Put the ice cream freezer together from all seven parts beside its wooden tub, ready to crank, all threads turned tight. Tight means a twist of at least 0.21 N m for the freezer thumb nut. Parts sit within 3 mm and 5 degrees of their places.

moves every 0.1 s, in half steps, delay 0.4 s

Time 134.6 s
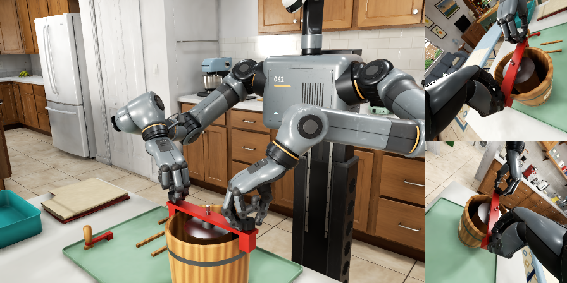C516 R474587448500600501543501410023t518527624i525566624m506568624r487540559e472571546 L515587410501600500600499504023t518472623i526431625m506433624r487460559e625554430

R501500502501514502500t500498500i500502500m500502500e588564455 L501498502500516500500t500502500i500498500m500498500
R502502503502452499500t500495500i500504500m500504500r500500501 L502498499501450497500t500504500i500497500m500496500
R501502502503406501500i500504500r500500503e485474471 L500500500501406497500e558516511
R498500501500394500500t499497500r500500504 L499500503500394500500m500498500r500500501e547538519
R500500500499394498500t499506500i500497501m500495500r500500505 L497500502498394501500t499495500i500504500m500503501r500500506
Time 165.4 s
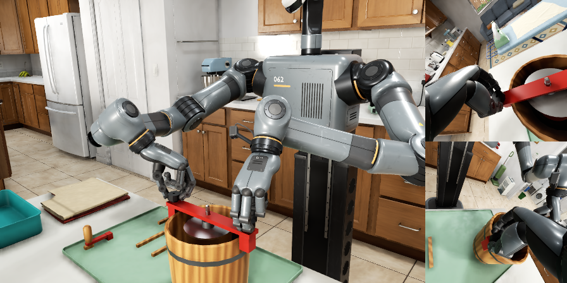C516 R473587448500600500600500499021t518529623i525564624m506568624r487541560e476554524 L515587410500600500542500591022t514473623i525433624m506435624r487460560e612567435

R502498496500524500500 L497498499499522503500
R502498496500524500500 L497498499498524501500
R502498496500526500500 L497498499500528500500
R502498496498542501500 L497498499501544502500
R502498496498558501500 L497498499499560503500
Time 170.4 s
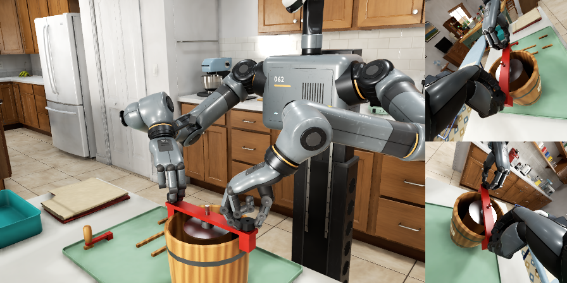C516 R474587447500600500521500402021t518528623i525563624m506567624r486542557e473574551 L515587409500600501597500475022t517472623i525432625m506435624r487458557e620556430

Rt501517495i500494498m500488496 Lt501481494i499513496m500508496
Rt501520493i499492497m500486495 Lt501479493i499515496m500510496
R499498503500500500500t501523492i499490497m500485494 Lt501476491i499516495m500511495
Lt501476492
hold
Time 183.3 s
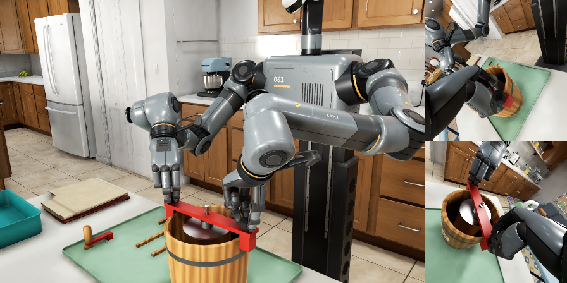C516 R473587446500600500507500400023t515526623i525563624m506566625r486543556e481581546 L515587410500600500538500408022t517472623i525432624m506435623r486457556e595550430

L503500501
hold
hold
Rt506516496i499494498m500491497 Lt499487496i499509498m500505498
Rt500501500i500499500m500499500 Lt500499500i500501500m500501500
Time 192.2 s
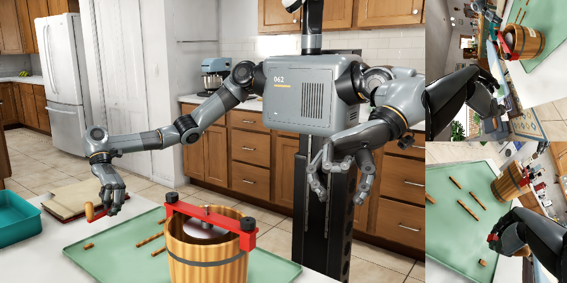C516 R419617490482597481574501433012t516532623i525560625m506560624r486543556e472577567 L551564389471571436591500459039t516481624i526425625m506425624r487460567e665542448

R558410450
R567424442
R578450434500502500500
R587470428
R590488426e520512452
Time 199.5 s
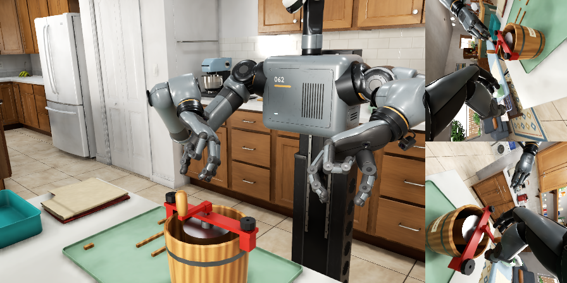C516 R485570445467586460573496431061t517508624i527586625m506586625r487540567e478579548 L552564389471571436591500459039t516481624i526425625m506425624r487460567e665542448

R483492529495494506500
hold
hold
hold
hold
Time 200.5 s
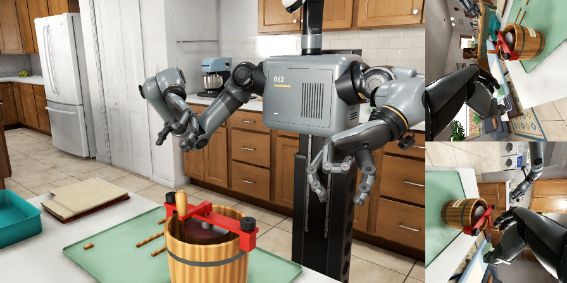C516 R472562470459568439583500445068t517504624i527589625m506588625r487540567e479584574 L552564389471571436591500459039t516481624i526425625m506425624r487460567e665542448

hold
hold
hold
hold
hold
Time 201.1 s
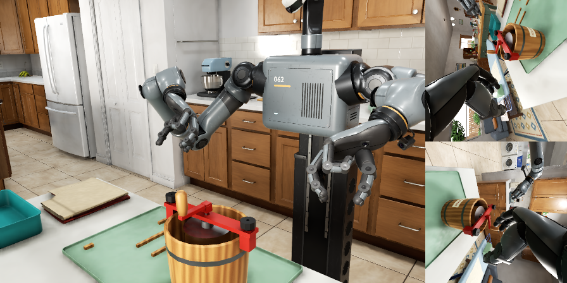C516 R472562470459568439583500444068t517504624i527589625m506588625r487540567e479584574 L552564389471571436591500459039t516481624i526425625m506425624r487460567e665542448

done
